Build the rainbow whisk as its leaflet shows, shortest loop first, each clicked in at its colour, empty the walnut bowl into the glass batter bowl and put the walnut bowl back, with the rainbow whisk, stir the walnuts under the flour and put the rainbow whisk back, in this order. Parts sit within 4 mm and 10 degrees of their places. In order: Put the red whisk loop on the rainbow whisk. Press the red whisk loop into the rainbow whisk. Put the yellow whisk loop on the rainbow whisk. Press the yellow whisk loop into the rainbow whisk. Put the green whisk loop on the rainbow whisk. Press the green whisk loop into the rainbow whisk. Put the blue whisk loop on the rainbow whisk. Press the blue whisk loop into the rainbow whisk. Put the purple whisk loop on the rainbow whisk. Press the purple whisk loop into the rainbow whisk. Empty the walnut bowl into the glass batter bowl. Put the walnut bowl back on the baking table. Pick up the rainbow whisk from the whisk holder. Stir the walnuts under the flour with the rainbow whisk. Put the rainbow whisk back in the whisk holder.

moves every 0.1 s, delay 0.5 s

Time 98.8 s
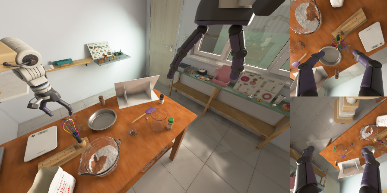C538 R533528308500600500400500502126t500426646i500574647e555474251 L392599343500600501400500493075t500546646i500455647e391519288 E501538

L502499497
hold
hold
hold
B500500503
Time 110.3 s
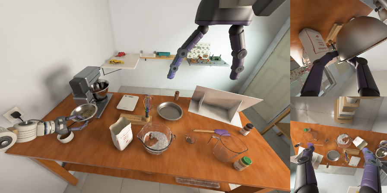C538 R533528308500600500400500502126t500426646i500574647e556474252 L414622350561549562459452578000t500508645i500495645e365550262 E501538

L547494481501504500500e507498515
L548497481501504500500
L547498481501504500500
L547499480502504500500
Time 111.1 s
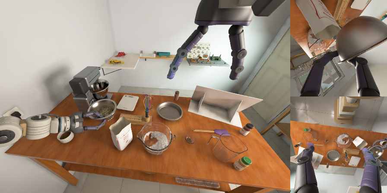C538 R533528308500600500400500502126t500426646i500574647e555474252 L448607338570547553472450582000t500508645i500495645e366545265 E501538

L546505481501503500500e528513527
L548506479501503500500e532518526
L546506480502503500500e533519523
L546506480501503500500
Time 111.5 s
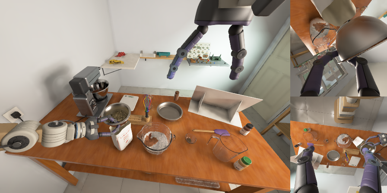C538 R533528308500600500400500502126t500426646i500574647e555474252 L468608331573546550476449583000t500508645i500495645e371549274 E501538

L546506480501502500500
L547506480499502499500
L546504481497501498500
L542501484490497497500e541506515
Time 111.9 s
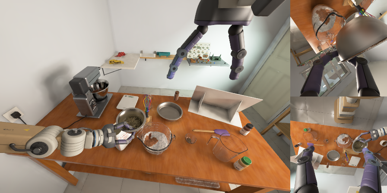C538 R533528308500600500400500502126t500426646i500574647e555474252 L487611323576546547480449583000t500508645i500495645e383554286 E501538

L538497487483493496500
L529493492479491495500
L521492496479491495500
L514492498481491496500
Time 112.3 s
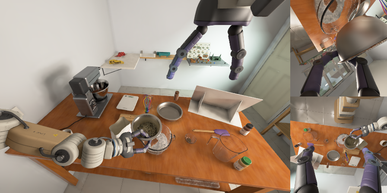C538 R533528308500600500400500502126t500426646i500574647e555474252 L506614315577546544482449584000t500508645i500495645e398563293 E501538

L510493498484493496500
L505495499491496498500
hold
L500498499
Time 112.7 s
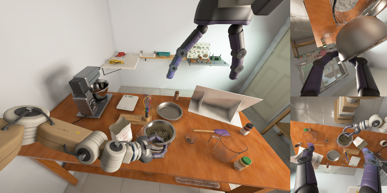C538 R533527308500600500400500502126t500426646i500574647e554474251 L521614310577550540473469591000t500508645i500495645e413564299 E501538

hold
hold
hold
L500499499
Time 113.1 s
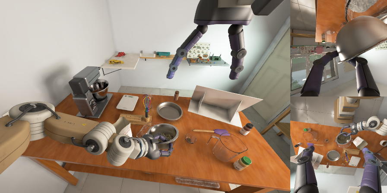C538 R533527308500600500400500502126t500426646i500574647e554474251 L526612310576554536463491592000t500508645i500495645e418562300 E501538

L499500499
hold
hold
hold
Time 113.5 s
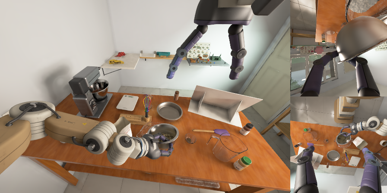C538 R533527308500600500400500502126t500426646i500574647e554474251 L526612310576554536463492592000t500508645i500495645e418562301 E501538

L503496502494497496500
L506495505487494493500
L507494508483492490500t500472482i500537472
L508493508482492489500
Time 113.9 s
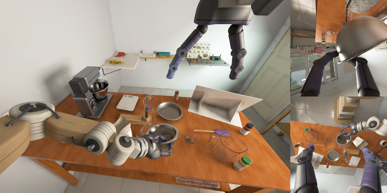C538 R533527308500600500400500502126t500426646i500574647e554474251 L525613310576554536463491592000t500508645i500495645e417562300 E501538

L507492510481491487500e496506497
L505493511480491487500
L502493513481491486500
L501493514481491485500
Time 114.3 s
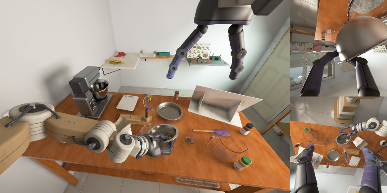C538 R533527308500600500400500502126t500426646i500574647e554474252 L527612311577554534459502591000t500508645i500495645e417563300 E501538

L499492514483492484500
L497492515484492483500
L494493516484491483500
L493494516485491483500
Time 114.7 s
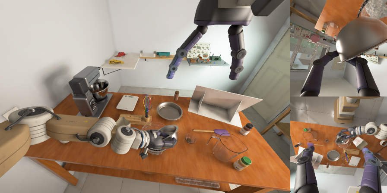C538 R533528308500600500400500502126t500426646i500574647e555474252 L530610316582548530451534580000t500508645i500495645e416566299 E501538

L493495514487492484500
L493496512489493485500
L492496510491494486500
L492496509492494486500
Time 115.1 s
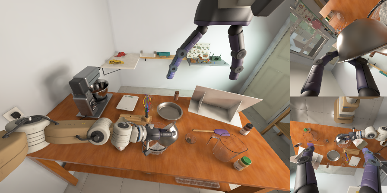C538 R533528308500600500400500502126t500426646i500574647e555474252 L530607322589536529454564561000t500508645i500495645e412573295 E501538

L492497508493494487500
L492497508493494487500
L491498508493494486500
L491498507493494486500
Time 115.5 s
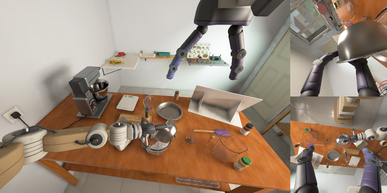C538 R533528308500600500400500502126t500426646i500574647e555474251 L527605329592522533465584542000t500508644i500495645e409580290 E501538

L490499506493494486500e503514488
L490499506494494486500e504514488
L490501505494493485500e506516486
L490501504495493485500e508517484
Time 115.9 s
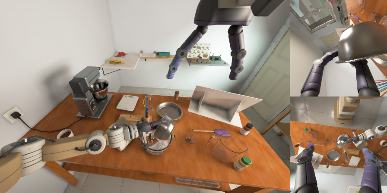C538 R533528308500600500400500502126t500426646i500574647e555474252 L523604334591508540479593529000t500508644i500495645e408587285 E501538

L489501504495493485500
L488502504495493485500
L489502503496493485500
L489503502496493485500
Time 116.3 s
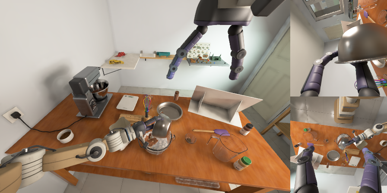C538 R533528308500600500400500502126t500426646i500574647e555474252 L518604337588495547496598518000t500507644i500495645e408593279 E501538

L489503502496493486500
L488504502496493485500
L489505501497493485500t500474484
L489505500497493485500
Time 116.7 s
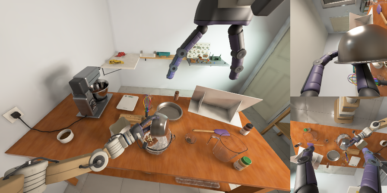C538 R533528308500600500400500502126t500426646i500574647e555474252 L513604340581480556516598511000t500507644i500495645e411599272 E501538

L490505499497493486500
L491504499498494488500
L495502499499496492500
L498500499
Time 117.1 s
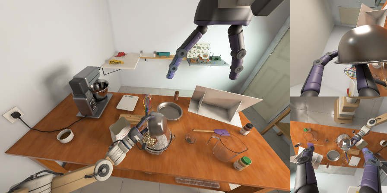C538 R533528308500600500400500502126t500426646i500574647e555474252 L508606342569468565535593508000t500507644i500495645e417606265 E501538

hold
hold
hold
hold
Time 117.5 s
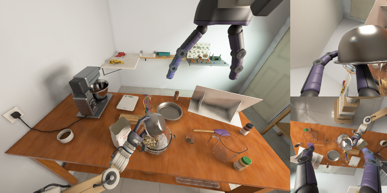C538 R533528308500600500400500502126t500426646i500574647e554474252 L503609342556458572552585509000t500507644i500495645e426610258 E501538

hold
L506494498501503507500
L513490498503507515500
L520487496506511525500
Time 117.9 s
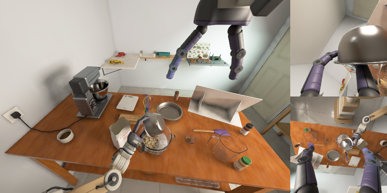C538 R533528308500600500400500502126t500426646i500574647e554474252 L502609342553457573555583509000t500507644i500495645e428610257 E501538

L525487494508514531500i500538471
L527488490510516534500e465463545
L528490486512516535500
L527493482514516535500
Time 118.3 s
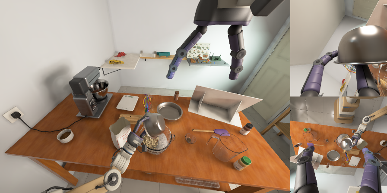C538 R533528308500600500400500502126t500426646i500574647e554474252 L503609342556459572552585509000t500507644i500495645e426610258 E501538

L526496479516516535500
L523499476519515534500
L521501474521515533500
L517504473522514531500
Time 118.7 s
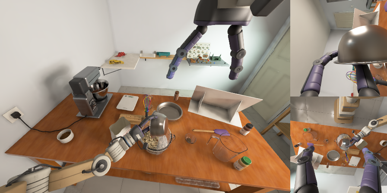C538 R533528308500600500400500502126t500426646i500574647e555474252 L514605340580480557516598512000t500507644i500495645e412600272 E501538

L513505472524514530500e514464525
L508507471526514528500e515467521
L503507473527514525500e515470517
L498508475530514523500
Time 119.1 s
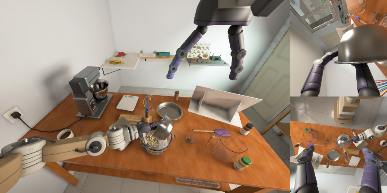C538 R533528308500600500400500502126t500426646i500574647e555474252 L524605331592512537474590535000t500507644i500495645e408584286 E501538

L493509479531514521500
L489510482532514518500
L485510487533514516500
L481510491535514513500e490502497
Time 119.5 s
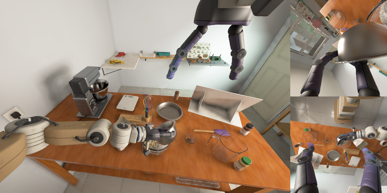C538 R533528308500600500400500502126t500426646i500574647e554474251 L530608320587540529452556568000t500507644i500495645e413571296 E501538

L476509496534514511500e482507493
L466506501529509509500e470510488
L455501506522503506500e461507484
L450496508512496503500e457501482
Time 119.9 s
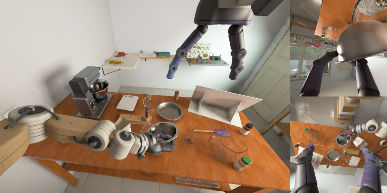C538 R533528308500600500400500502126t500426646i500574647e554474252 L527613312579551533458506591000t500507644i500495645e416564299 E501538

L448492509504491501500e458497480
L447491510500488501500e457494477
L449491511500488500500e460492475
L449492511500488500500
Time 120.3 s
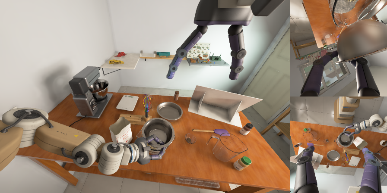C538 R533528308500600500400500502126t500426646i500574647e554474252 L516617310577548542478458588000t500507644i500495645e408566297 E501538

L450493511500489500500
L448495512499489500500
L449497513499489500500
L449499513499490500500
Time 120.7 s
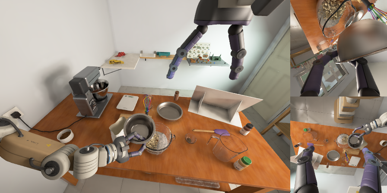C538 R533527308500600500400500502126t500426646i500574647e555474252 L495614315571546554471449581000t500507644i500495645e391565288 E501538

L448501514500490500500
L449504515500491500500
L451507515499492500500
L451512517499494501500
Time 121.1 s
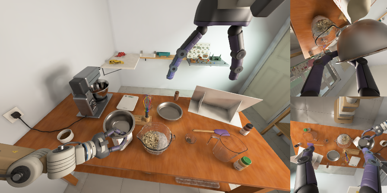C538 R533528308500600500400500502126t500426646i500574647e555474252 L472612320561546564458450576000t500507644i500495645e375561276 E501538

L453518518499495501500
L456525519499497501500
L460530519499499500500
L465534520499501500500
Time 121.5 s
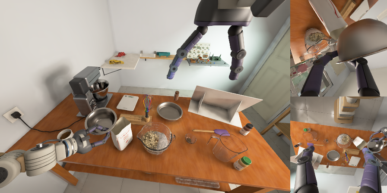C538 R533528308500600500400500502126t500426646i500574647e555474252 L450613327552547572448451570000t500508644i500495645e365555262 E501538

L470537520499502500500
L474541520498504501500
L477544519498505501500
L481545517499505501500
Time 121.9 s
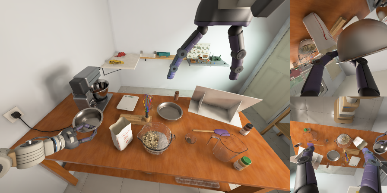C538 R533528308500600500400500502126t500426646i500574647e556474252 L430621335547548574443452567000t500508644i500495645e362553256 E501538

L486544513500503501500
L492542507500502501500t500474484i500539470
L498537501
L501527498
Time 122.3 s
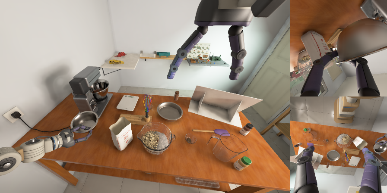C538 R533528308500600500400500502126t500426646i500574647e556474252 L417638343550550571445454570000t500508644i500495645e366559261 E501538

L501518498
L500508499
hold
hold
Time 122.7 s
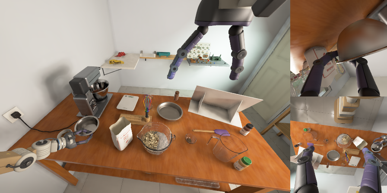C538 R533528308500600500400500502126t500426646i500574647e556474252 L411657349555551567450456574000t500508644i500495645e377574268 E501538

hold
hold
L502497499
L502496499
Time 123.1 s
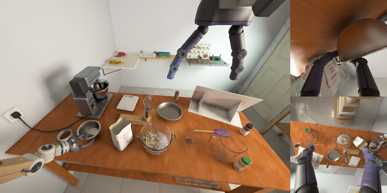C538 R533528308500600500400500502126t500426646i500574647e556474252 L410666349555551567450455574000t500508644i500495645e384584269 E501538

L502496499
hold
hold
hold
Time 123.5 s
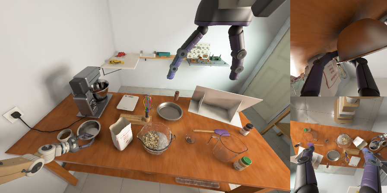C538 R533528308500600500400500502126t500426646i500574647e556474252 L410666349554551567450455574000t500508644i500495645e384584268 E501538

L501503499
L501507499
L502506498
hold
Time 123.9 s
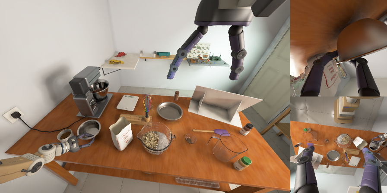C538 R533528308500600500400500502126t500426646i500574647e556474252 L411666349554551567450455574000t500508644i500495645e383584269 E501538

hold
hold
Lt500486493i500522487
Lt500501500i500501500
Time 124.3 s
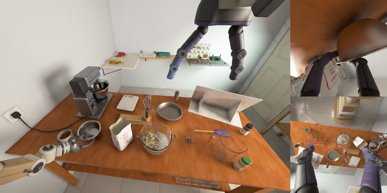C538 R533528308500600500400500502126t500426646i500574647e556474252 L410668349554551567450455574000t500508644i500495645e386586269 E501538

Lt500502500i500498500
Lt500503500i500496500
L501498499t500510500i500488500
Lt500526500i500473500
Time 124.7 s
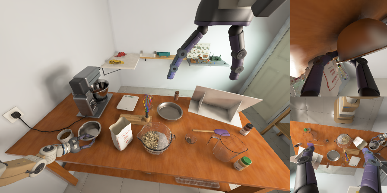C538 R533528308500600500400500502126t500426646i500574647e556474252 L411669349554551567450455574000t500508644i500495645e386587268 E501538

Lt500520501i500475501
Li500485500
Li500495500
hold
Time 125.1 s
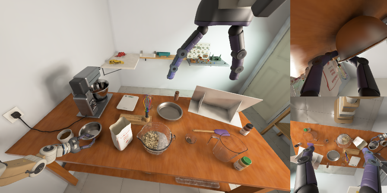C538 R533528308500600500400500502126t500426646i500574647e556474252 L410669349554551567450455574003t500511645i500492646e386587268 E501538

hold
hold
L500489497
L498479494
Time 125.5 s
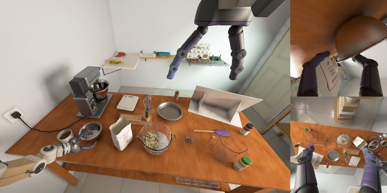C538 R533528308500600500400500502126t500426646i500574647e555474252 L410669349554551567450455574049t500533646i500468646e387587268 E501538

L496472492e476470502
L495469491
L497466492
L499466494
L500469497
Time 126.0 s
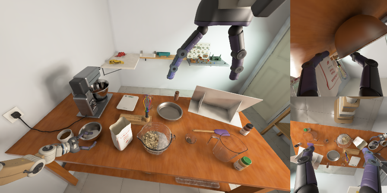C538 R533528308500600500400500502126t500426646i500574647e555474252 L410666349554551567450455574050t500534646i500467646e385586268 E501538

L501475499
L502485499
hold
hold
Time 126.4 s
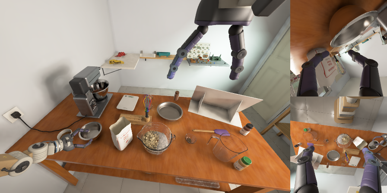C538 R533528308500600500400500502126t500426646i500574647e556474252 L408654346553551568450455574050t500534646i500467646e374572268 E501538

hold
B500500501
B501501508
B503503520
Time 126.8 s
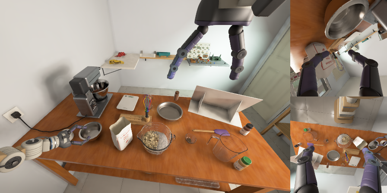C538 R533528308500600500400500502126t500426646i500574647e555474252 L408646346554551567450455574050t500534646i500467646e369564265 E501538

B506505534
B508507547
B510509558
B511510566
L501498498 B512511573
